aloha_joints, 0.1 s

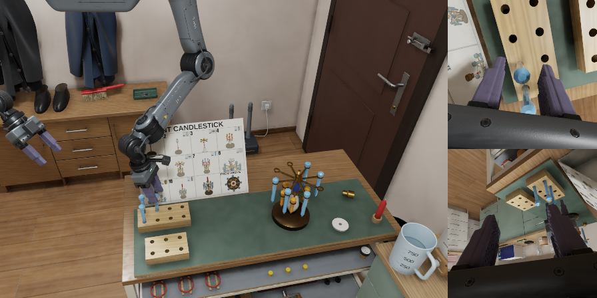R joints 12 55 -52 111 -37 -17 36, 349 -147 299, 21 57 -79, -94 34 0, 60. L joints 5 17 -44 77 -6 -76 -55, 364 175 131, 8 27 -96, 97 -25 1, 42. Torso joints 773. Base. Camera 1217 373 1016, -78 3 -63, 3 100 2
[0.091, 0.293, -0.775, 1.341, -0.104, -1.332, -0.958, 0.45, 0.205, 0.967, -0.906, 1.944, -0.649, -0.293, 0.623, 0.64, 0.773, 0.000, 0.000, 0.000]

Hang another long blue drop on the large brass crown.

[0.095, 0.292, -0.778, 1.326, -0.103, -1.318, -0.957, 0.45, 0.205, 0.967, -0.906, 1.943, -0.649, -0.293, 0.623, 0.64, 0.773, 0.000, 0.000, 0.000]
